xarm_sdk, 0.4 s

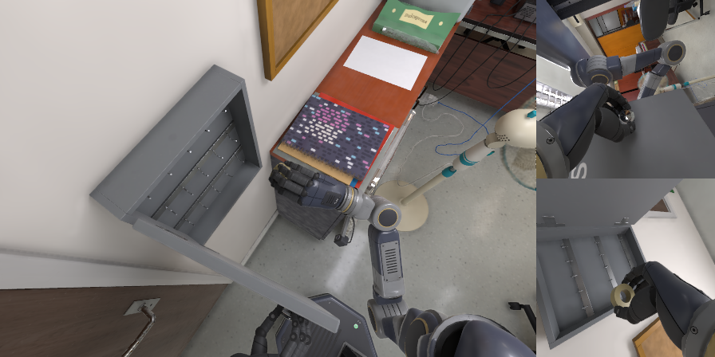R 468 -352 309, 97 -13 -20, 24 61 76, 42, tips 15 18 124, 21 75 125, 4 74 125, -12 67 122, -27 70 109. L 308 -118 293, 15 -93 -34, 96 21 -16, 25, tips 15 -27 124, 21 -67 126, 4 -66 125, -12 -60 122, -28 -62 109. Camera 344 -165 844, 26 -29 -92, -84 -54 -7
right.set_servo_cartesian([468.4, -351.6, 309.2, 105.0, 38.4, 92.1])
right.set_gripper_position(370)
right.move_thumb(15.0, 18.0, 124.2)
right.move_index(21.4, 75.0, 125.5)
right.move_middle(3.5, 74.5, 125.3)
right.move_ring(-12.4, 67.4, 121.7)
right.move_little(-27.5, 69.5, 109.0)
left.set_servo_cartesian([308.1, -118.1, 292.8, -154.9, 67.6, 125.8])
left.set_gripper_position(219)
left.move_thumb(15.3, -27.0, 124.1)
left.move_index(21.1, -67.0, 125.5)
left.move_middle(3.6, -66.4, 125.5)
left.move_ring(-12.4, -60.4, 121.7)
left.move_little(-27.8, -62.4, 109.1)

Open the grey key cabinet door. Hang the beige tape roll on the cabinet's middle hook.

right.set_servo_cartesian([483.4, -269.0, 335.7, 91.1, 44.6, 89.1])
right.set_gripper_position(239)
right.move_thumb(17.0, 45.0, 117.2)
right.move_index(20.3, 57.7, 121.6)
right.move_middle(4.3, 64.0, 122.3)
right.move_ring(-12.4, 67.3, 121.7)
right.move_little(-27.4, 69.4, 109.0)
left.set_servo_cartesian([305.7, -117.7, 294.3, -154.5, 67.7, 126.0])
left.set_gripper_position(81)
left.move_thumb(18.4, -59.3, 111.0)
left.move_index(20.0, -46.5, 118.6)
left.move_middle(4.3, -56.7, 121.6)
left.move_ring(-12.4, -60.9, 121.7)
left.move_little(-27.8, -62.9, 109.2)
